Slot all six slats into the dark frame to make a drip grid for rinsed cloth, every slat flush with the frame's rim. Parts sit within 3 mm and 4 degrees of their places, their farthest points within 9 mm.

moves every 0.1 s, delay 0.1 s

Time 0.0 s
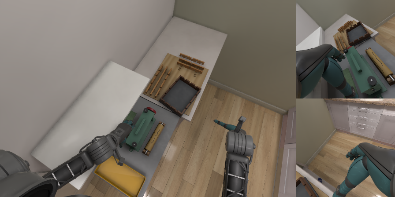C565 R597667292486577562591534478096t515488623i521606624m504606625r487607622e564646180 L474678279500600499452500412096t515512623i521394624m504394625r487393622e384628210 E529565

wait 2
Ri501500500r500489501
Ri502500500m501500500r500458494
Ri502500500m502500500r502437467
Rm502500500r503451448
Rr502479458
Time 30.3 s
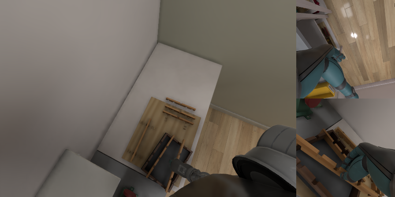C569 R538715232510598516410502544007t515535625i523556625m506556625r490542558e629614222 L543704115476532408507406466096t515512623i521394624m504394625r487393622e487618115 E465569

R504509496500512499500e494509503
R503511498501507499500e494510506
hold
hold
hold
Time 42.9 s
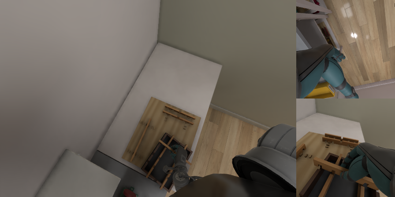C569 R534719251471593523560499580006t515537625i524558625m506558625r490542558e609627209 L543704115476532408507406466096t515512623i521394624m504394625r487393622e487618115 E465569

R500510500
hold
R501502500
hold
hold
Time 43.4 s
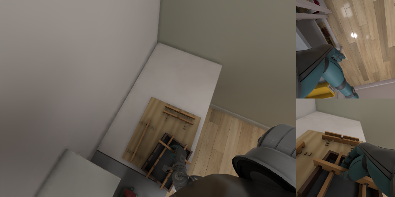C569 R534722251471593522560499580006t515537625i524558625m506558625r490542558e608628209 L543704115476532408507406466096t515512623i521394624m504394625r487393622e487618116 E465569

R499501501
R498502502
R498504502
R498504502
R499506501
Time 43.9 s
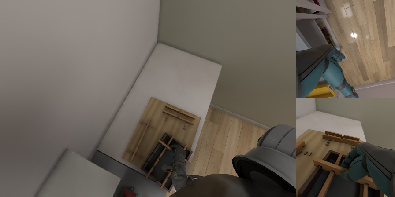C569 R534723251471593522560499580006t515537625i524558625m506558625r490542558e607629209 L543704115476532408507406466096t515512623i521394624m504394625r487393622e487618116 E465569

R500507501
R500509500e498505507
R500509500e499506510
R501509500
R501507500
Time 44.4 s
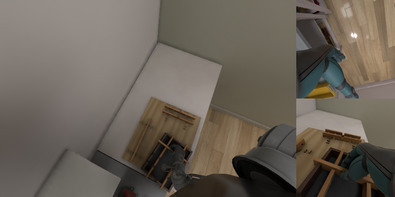C569 R534728252471593522560499580006t515536625i524558625m506558625r490542558e606631212 L543704115476532408507406466096t515512623i521394624m504394625r487393622e487618116 E465569

R500504500
R500502500
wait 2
R500501500t501505499i499498500m500498500
R500500500t500499500i500499500m500499500
Rt500498500i500502500m500502500
Rt500496500i500504500m500504500
Rt500494500i500507500m500507500r500499502
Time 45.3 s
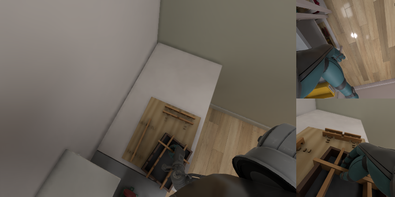C569 R534728252471593522560499580009t515534625i524558625m506558625r490542558e605631212 L543704115476532408507406466096t515512623i521394624m504394625r487393622e487618116 E465569

R500499500i500504500m500504500r500499505
R500491500t500497500r500499505
R500482502t500500499r500499505
R503476510500499500500
R506476522500498500500r500499502
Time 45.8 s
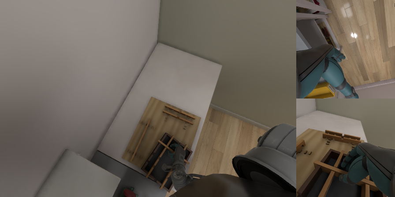C569 R534724252471593522560499580019t515529625i524564625m506564625r490541564e607630212 L543704115476532408507406466096t515512623i521394624m504394625r487393622e487618116 E465569

R510485536500496500500r500500501
R512495546500496500500r500500501
R513500552501496500500e515503530
R513500553501496500500
R513500552501495500500
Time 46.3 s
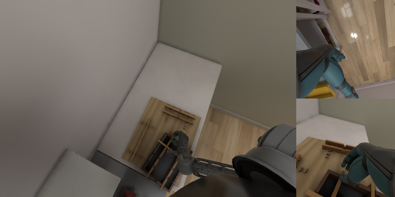C569 R539719273470593521554499584019t515530624i524564625m506564625r490540566e615628220 L543704115476532408507406466096t515512623i521394624m504394625r487393622e487618116 E465569

R514500552500495500500
R514500552500496500500
R514500552501496499500e510498533
R514501551501495499500e509497535
R514501551501495500500e507496534
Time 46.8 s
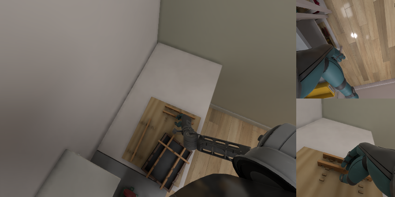C569 R546719298469593519547498588019t515530624i524564625m506564625r490540566e621628235 L543704115476532408507406466096t515512623i521394624m504394625r487393622e487618115 E465569

R513504547500496500500e504498529
R511507541500497500500e500500524
R506514525e495505514
R503518510e492507505
R500515499
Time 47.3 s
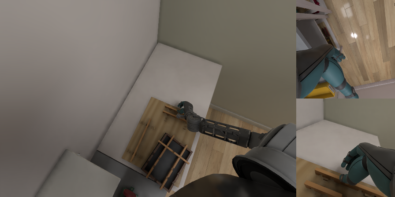C569 R551722318468593518542497591019t515530624i524564625m506564625r490540566e622628249 L543704115476532408507406466096t515512623i521394624m504394625r487393622e487618115 E465569

hold
hold
hold
hold
R500506499
R500512498501500500500
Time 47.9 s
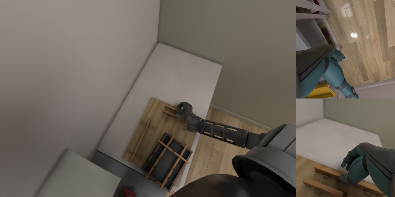C569 R551726318468593518542498591019t515530624i524564625m506564625r490540566e620629249 L543704115476532408507406466096t515512623i521394624m504394625r487393622e487618115 E465569

R499516498
R500515499t500504500i500495500m500495500
R500514500
R500512500t500504500i500495500m500495500
R500508499t500504500i500494500m500494500
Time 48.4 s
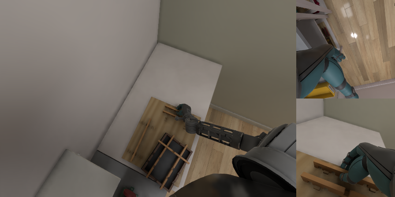C569 R551733317468593518542497591013t515532624i524560626m506560626r490540566e616633247 L543704115476532408507406466096t515512623i521394624m504394625r487393622e487618115 E465569

Rt500504500i500494500m500495500
Rt500499500i499499499m500499499
Rt500505498i499498498m500498498r500500499
Rt501508497i499497498m500497498r500500497
Rt500507498
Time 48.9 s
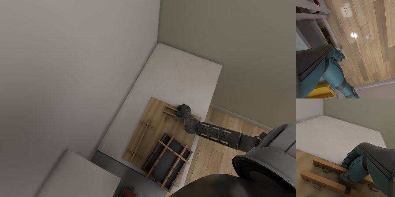C569 R551734317468593518542497591007t515535624i524557625m506557625r490540565e615634247 L543704115476532408507406466096t515512623i521394624m504394625r487393622e487618115 E465569

Rr500500497
R500494500i499496499r500500497
R500485500
R500472501r500500497e516487505
R500461501e521482506
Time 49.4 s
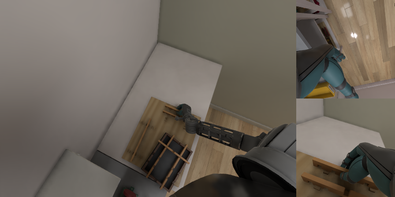C569 R551731317468593518542497590007t515535624i524556625m507557625r490540561e617633247 L543704115476532408507406466096t515512623i521394624m504394625r487393622e487618115 E465569

R497457494e521481502
R493461481500501500500t501506498r500501499e516485492
R488472466500502500500e507493482
R484487455500503500500e497502473
R481498448500503500500r500501499e490507468
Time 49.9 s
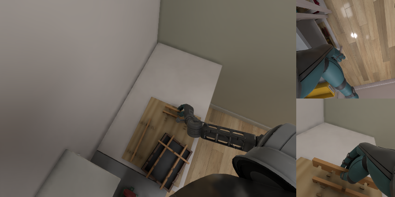C569 R549713310468593519544497590007t515535624i524556625m507557625r490541558e625625245 L543704115476532408507406466096t515512623i521394624m504394625r487393622e487618115 E465569

R481502446500504500500e487508467
R481502447500504500500e486507467
R481502447500504500500e484506467
R481502447500503500500e484504468
R481502446500503500500e483503469
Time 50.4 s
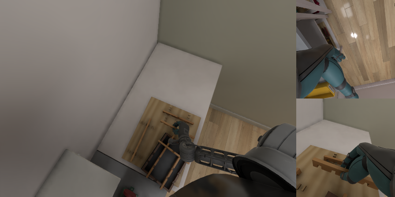C569 R538713281470593521550497586007t515535624i524556625m507557625r490542557e619628228 L543704115475532408507406466096t515512623i521394624m504394625r487393622e487618115 E465569

R482502446500504500500e482502471
R481502446500504500500
R482501447500504500500
R481501447500503500500e480502476
R482501449499503500500e482506488
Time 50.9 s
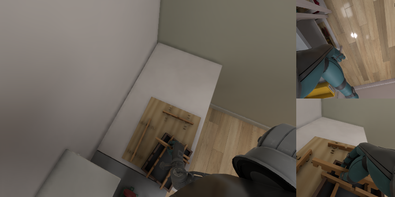C569 R529714254472593523556496583007t515535624i524556625m507557625r490542557e610629213 L543704115475532408507406466096t515512623i521394624m504394625r487393622e487618116 E465569

R483502452499503500500e482506491
R486505461500503500500e481504490
R491511473
R496512486
R499507496
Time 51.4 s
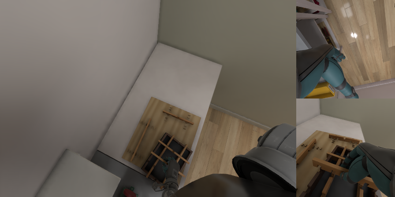C569 R522716235473593524559497580007t515535624i524556625m507557625r490542557e600631207 L543704115475532408507406466096t515512623i521394624m504394625r487393622e487618116 E465569

hold
hold
hold
R501502501499502499500
R501504502498504498500
R500506502
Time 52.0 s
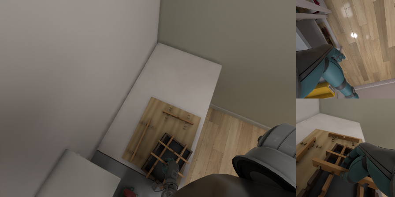C569 R522719234474593524561497579007t515535624i524556625m507557625r490542557e599632207 L543704115476532408507406466096t515512623i521394624m504394625r487393622e487618116 E465569

R500508501499501499500
R501509500
R500509500
R500506500
hold
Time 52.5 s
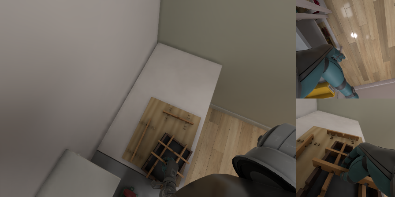C569 R522723235475594523562497578007t515535624i524556625m507557625r490542557e596633207 L543704115476532408507406466096t515512623i521394624m504394625r487393622e487618116 E465569

hold
R499502501
R498503502
R497504502
R497505502
R498507502
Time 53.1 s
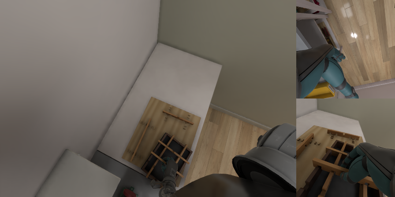C569 R522724235475594523562497578007t515535624i524556625m507557625r490542557e595634207 L543704115476532408507406466096t515512623i521394624m504394625r487393622e487618116 E465569

R499509501
R500510501
R501510500
R501508500
R500507500t502507498i500498499m499496498
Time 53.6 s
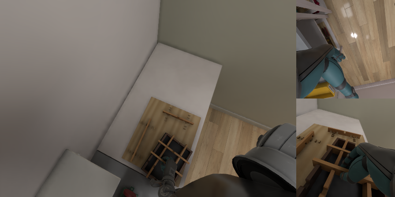C569 R521728235475594523562497578007t515535624i524556625m507557625r490542557e593635208 L543704115476532408507406466096t515512623i521394624m504394625r487393622e487618116 E465569

R500505500
hold
hold
hold
R501503501493500505500
R502503502488500509500
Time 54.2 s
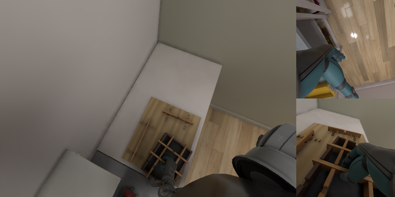C569 R521729236475594523562497578007t515535624i524556625m506556625r490542557e592635208 L543704115476532408507406466096t515512623i521394624m504394625r487393622e487618116 E465569

R502502502490500508500t501506499i499498500
R501502500495500503500
Ri500499500m500498499
R500502499
hold
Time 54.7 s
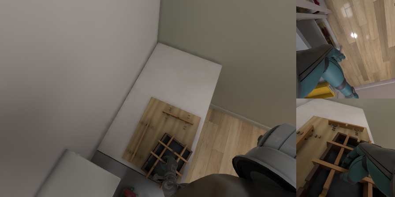C569 R521729236467594512561512578007t515534624i524556625m506556624r490542557e598634210 L543704115476532408507406466096t515512623i521394624m504394625r487393622e487618116 E465569

R501503500496500503500
R501504501490500507500
R502503501489500508500
R501503500493500505500
hold
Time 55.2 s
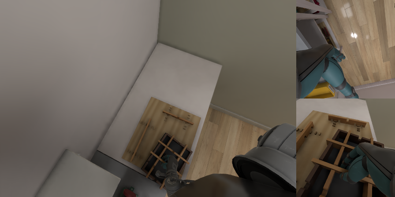C569 R521730236460592503560524576008t515534624i524556625m506557624r490542557e602633211 L543704115476532408507406466096t515512623i521394624m504394625r487393622e487618116 E465569

hold
R500501499t501506498m500498500
R500500499t500502499i499500500m500499500
Rt500499500i500501500m500501500
Rt500497500i500503500m500503500
Rt500496500i501505500m500505500
R500498499
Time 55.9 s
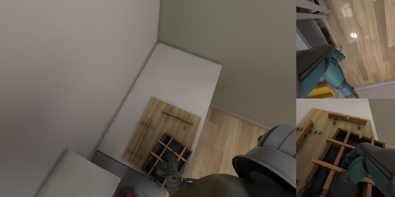C569 R522730236459591501560526576011t515531624i524557625m506558624r490542557e603632211 L543704115476532408507406466096t515512623i521394624m504394625r487393622e487618116 E465569

R499489500t500499500i500505500r500499502e505498501
R500480502m500501501r500499505e510495501
R504474512501499500500t500501500m500501501r500499506
R509474524503498499500m500501501r500499505
R514483539505497498500m500501500r500499504
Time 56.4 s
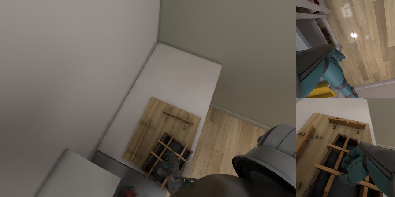C569 R522721239459591501559526576019t515529624i524563625m506563625r490541563e607630212 L543704115476532408507406466096t515512623i521394624m504394625r487393622e487618116 E465569

R517494549505496498500m500501500
R518500556506495497500e516502529
R519500556506495497500e515502531
R519501555506495497500e514500531
R519501554506495498500e513498530
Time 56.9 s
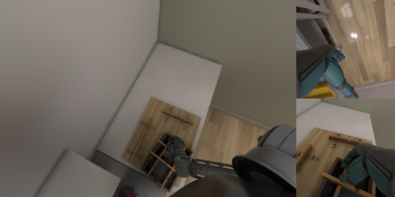C569 R531718264463593507554515583019t515530624i524563625m506564625r490540566e615630223 L543704115476532408507406466096t515512623i521394624m504394625r487393622e487618115 E465569

R519500554506495498500e512498529
R519500554506495497500e511497529
R519500555506495497500e509497529
R519501555506495497500e508496529
R519503551506496497500e506496527
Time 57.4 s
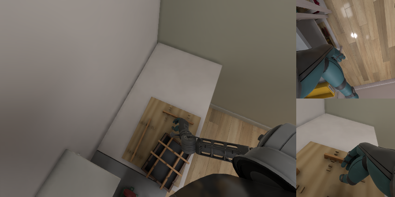C569 R541719292466593513547504588019t515530624i524563625m506564625r490540566e621628238 L543704115476532408507406466096t515512623i521394624m504394625r487393622e487618115 E465569

R516506545505496498500
R510514529503498499500
R504520512
R500515501
R500506499
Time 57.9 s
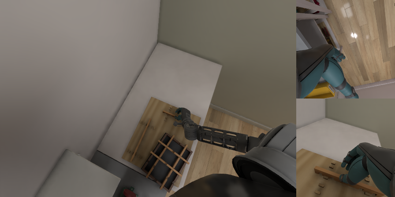C569 R547725307468593517543498590019t515530624i524563625m506564625r490540566e621629247 L543704115476532408507406466096t515512623i521394624m504394625r487393622e487618116 E465569

hold
hold
hold
R500507500501499500500
R500513500
R500516500501499499500
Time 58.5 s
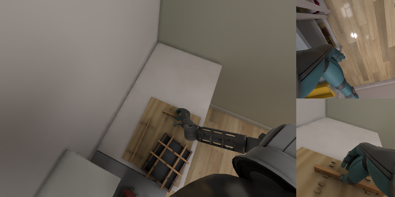C569 R547727307468593518542497591019t515530624i524563625m506564625r490540566e620630246 L543704115476532408507406466096t515512623i521394624m504394625r487393622e487618116 E465569

R499515500t500505500i500496500m500496500
R500514500
R500512500t500505500i500496500m500495500e495505503
R500508500t500505500i500496500m500495500
Rt500505500i500496500m500495500
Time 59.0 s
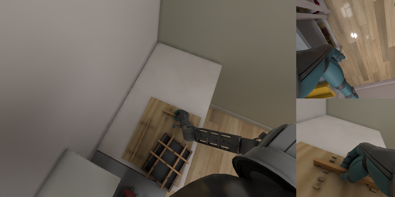C569 R547734307468593518542496591010t515534624i524560625m506560625r490540566e616633246 L543704115476532408507406466096t515512623i521394624m504394625r487393622e487618116 E465569

Rt500499500i499495500m500498500
Rt500504498i499499499m500499499
Rt501509497i499498499m500497498r500500498
Rr500500497
Ri499497499r500500497
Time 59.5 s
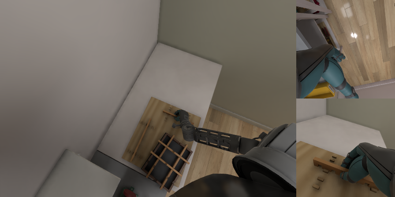C569 R547734307468593518542496591007t515536624i524558625m506557625r490540565e616633247 L543704115476532408507406466096t515512623i521394624m504394625r487393622e487618115 E465569

R500495500t500507498r500500497
R500485500r500500497
R500472501r500500497
R501459501
R497456493r500501498e520481501
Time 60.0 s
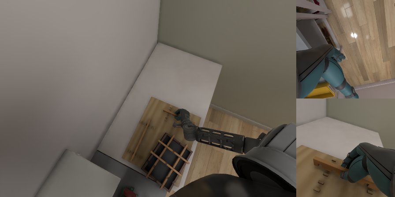C569 R547727307468593518542496591007t515536624i523558625m507558625r490540560e618631246 L543704115476532408507406466096t515512623i521394624m504394625r487393622e487618115 E465569

R492461479500501500500e514486494
R485474464500502500500e504496483
R481488453500504500500r500501499e494505472
R479498447500504500500e487509467
R479502446500504500500e484509466
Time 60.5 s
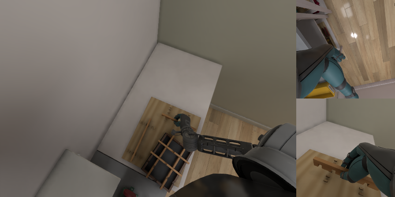C569 R541713292469593519545496589007t515536624i523558625m507558625r490542558e623627241 L543704115476532408507406466096t515512623i521394624m504394625r487393622e487618115 E465569

R479502446500504500500e483508467
R479502446500504500500
R479502446500503500500
R479502446500503500500
R479501446500503501500
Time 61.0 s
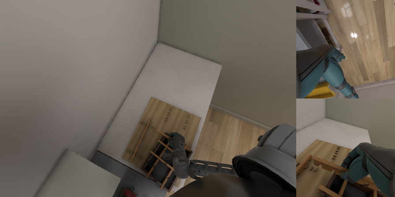C569 R530714265471593521551496586007t515536624i523558625m507558625r490542558e614631224 L543704115475532408507406466096t515512623i521394624m504394625r487393622e487618116 E465569

R479501446500504501500e477503473
R480501446499504500500e476503475
R479501447499504500500
R479501448500504500500
R481501450500503500500
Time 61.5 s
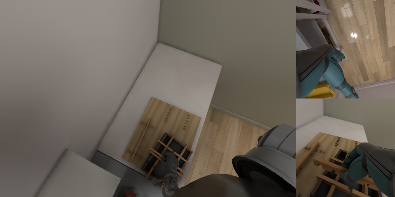C569 R520714238472593523557497582007t515536624i523558625m507558625r490542558e602632210 L543704115475532408507406466096t515512623i521394624m504394625r487393622e487618115 E465569

R484505459500503500500
R490511473
R494512487
R498507496499500500500
hold
